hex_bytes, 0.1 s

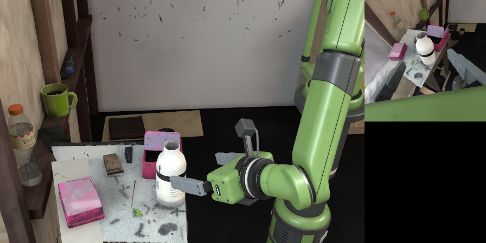R 48 473 573, -56 47 68, 77 0 64, 104. Camera 608, 2 54 84, 100 -3 0

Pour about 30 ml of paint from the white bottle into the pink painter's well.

done
